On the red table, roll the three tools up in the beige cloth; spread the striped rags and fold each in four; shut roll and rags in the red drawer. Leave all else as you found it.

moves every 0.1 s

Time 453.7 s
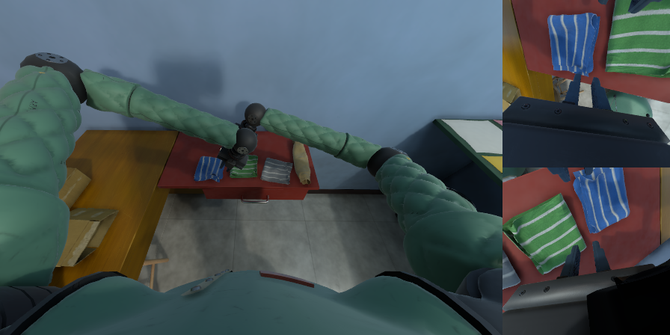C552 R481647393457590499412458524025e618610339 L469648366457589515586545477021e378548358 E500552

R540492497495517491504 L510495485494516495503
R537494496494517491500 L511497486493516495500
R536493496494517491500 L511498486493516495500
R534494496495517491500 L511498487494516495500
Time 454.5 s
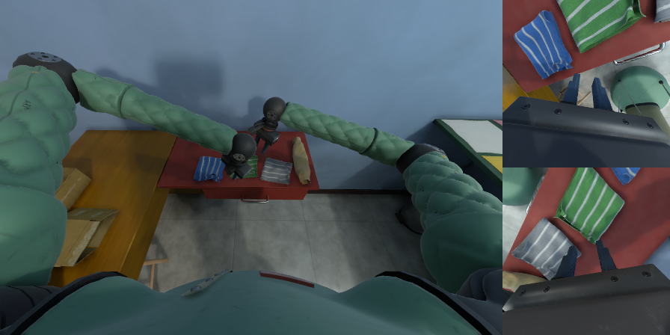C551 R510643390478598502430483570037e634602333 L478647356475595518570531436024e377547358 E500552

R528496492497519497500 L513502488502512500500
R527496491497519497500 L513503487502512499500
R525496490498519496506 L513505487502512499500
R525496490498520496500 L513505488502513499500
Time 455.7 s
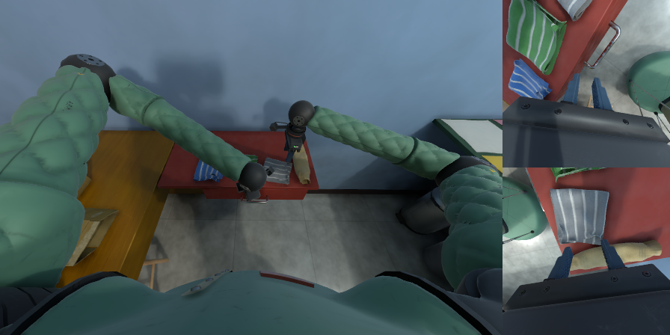C551 R539640377495600503505498600054e652599317 L494656343491593535528536411024e393551365 E500552

R516498489498520497503 L508508496502512499500
R514498490498520497500 L507508497502510500500
R512498490498519498503 L506508498502508500500
R512499491499519499500 L505509499501505500500
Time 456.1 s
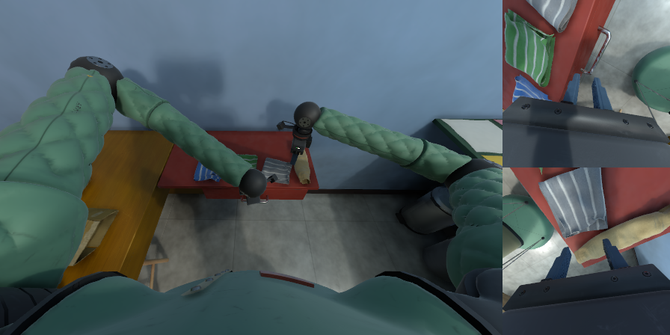C551 R546640373499600500533500594060e656598313 L497659342497592538514538409024e396552366 E500552

R511499491500520499504 L503509500501503500500
R511500491500520500500 L503509500502503501500
R511500491500520500503 L503510499502503501500
R511500492500520500500 L504510499502502500500
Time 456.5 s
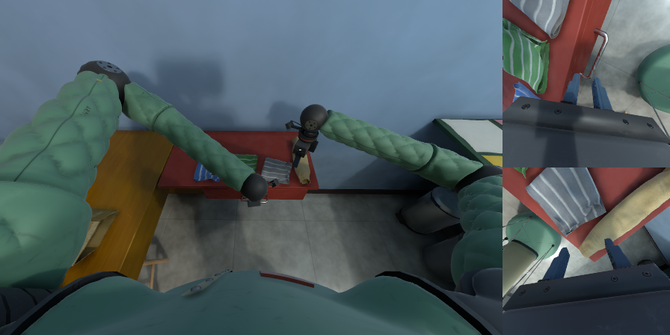C551 R551640370500600500558500581067e660598308 L499664342498592540509540409024e399555367 E500552

R510500492500520500503 L504511500502502500500e509507502
R509501492500520500500 L503511500502502500500
R509501492500520500503 L503512500501503501500
R508501492500519500500 L502512499501503501500
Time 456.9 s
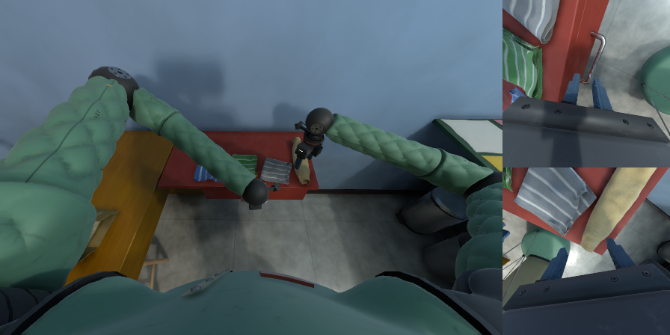C551 R555641367499600500579500561073e663599303 L500669343499591542506542409024e402559367 E500552

R508501492500519500503 L502512500502502500500
R507502492500520500500 L502513500502502500500
R506502492500520500504 L502513501502503501500
R506503492500520500500 L501513501
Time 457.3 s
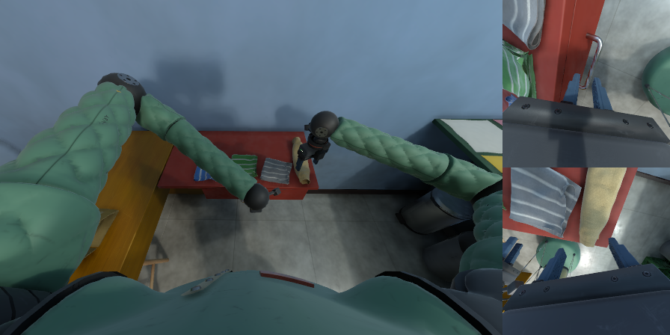C551 R558643364499600500593500536080e665600299 L502675343500590544502544410024e405563368 E500552

R506503493500520500503 L501514501501502500500
R504502493500519500500 L501514501502502500500e498517498
R503502493499519500500 L500514501502503500500e492526494
R501502494500516500500 L499512500e492523494
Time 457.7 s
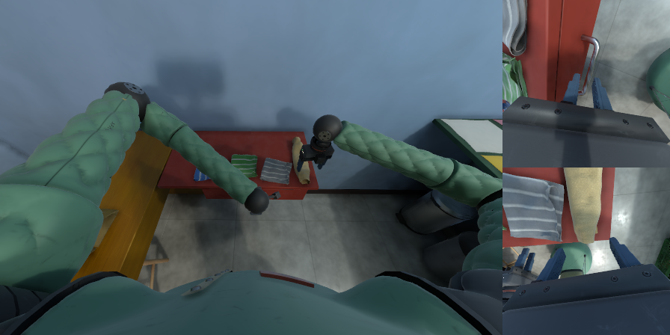C551 R560644361499600500600501508083e666601295 L502681344501589546499546411024e404570367 E500552

R500502495500511499500 L499508501501501500500e498512497
R500500497500506499500 L500503500501501500500e501505499
hold
hold
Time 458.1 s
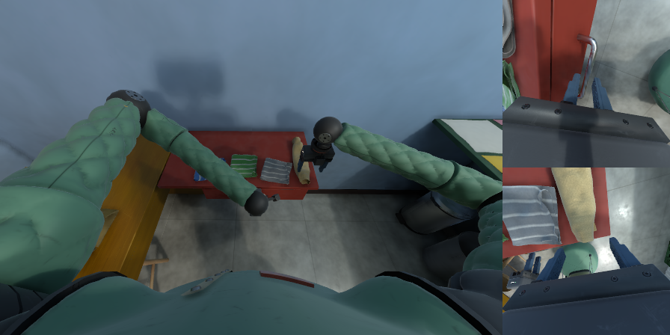C551 R561645360500600500600500497083e667601294 L502684344501588547498547412024e403574366 E500552

hold
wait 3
R498499499 L499498500
hold
hold
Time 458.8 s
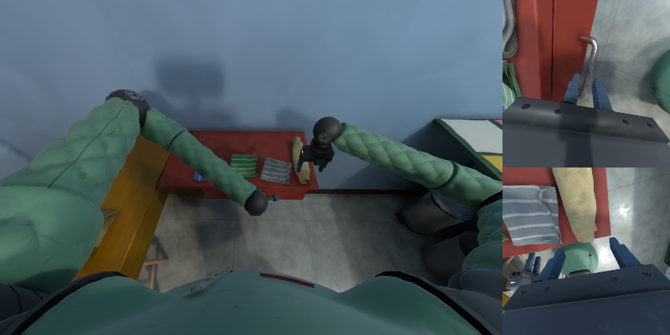C551 R560645360500600500600500497083e667602294 L502684345501588547498547412024e403573366 E500552

L499499499
hold
L499504501
L499512505
L499514505
L499508503
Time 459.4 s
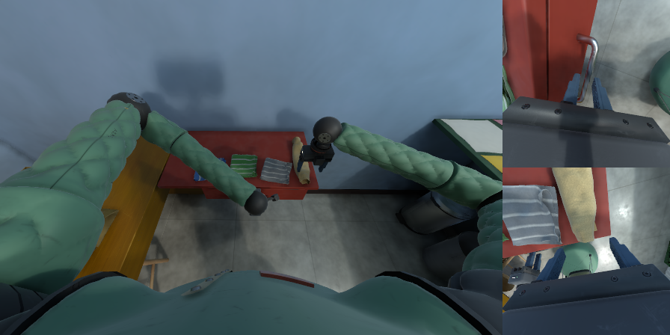C551 R561645360500600500600500497083e667602294 L502688346501588547498547412024e403576366 E500552

hold
hold
hold
L500500499
L500502501e498504499
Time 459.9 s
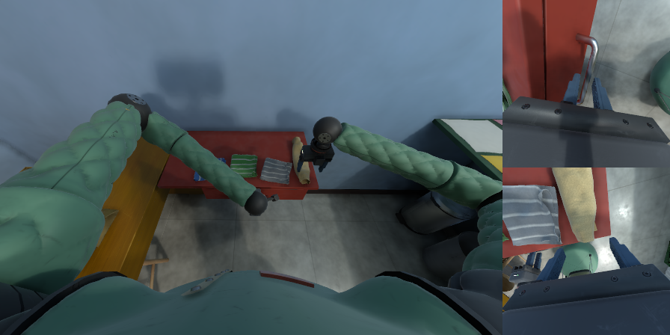C551 R561645360500600500600500497083e667602294 L502688347501588547498547412024e403576366 E500552

L499504502e495511496
L499504502e493513495
L499504502e494513495
L500504502e495510496
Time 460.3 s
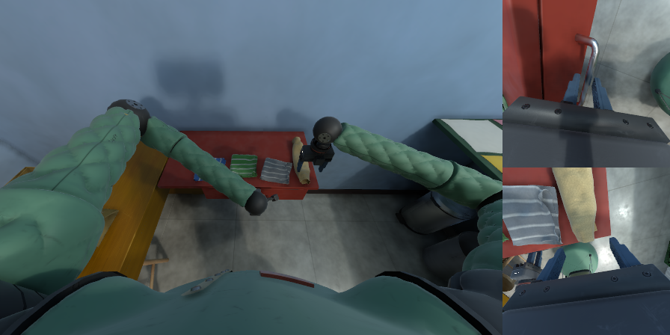C551 R560645360500600500600500497083e667602294 L502690348501588547498547412024e400581364 E500552

L499504502e496508497
L499503502e498505498
L499504502
L499503501
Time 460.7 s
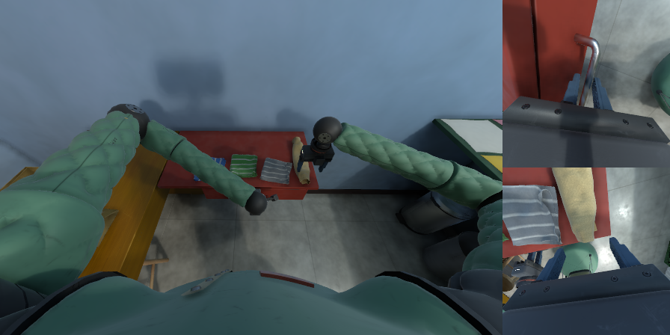C551 R561645360500600500600500497083e667602294 L502693349501588547498547412024e399583363 E500552

L499501500
hold
hold
L500499499500500500476
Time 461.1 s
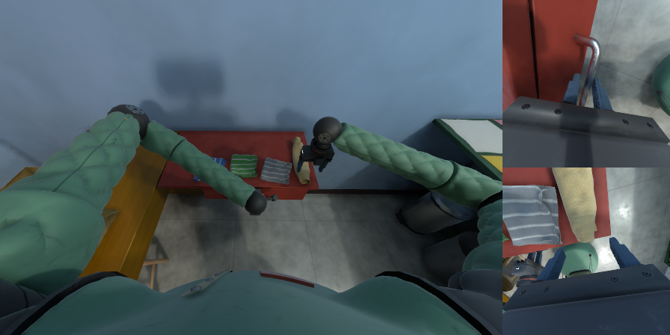C551 R561645360500600500600500497083e667602294 L502693349501588547498547412024e399584363 E500552

hold
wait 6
L499498499
L499498497
L499498495
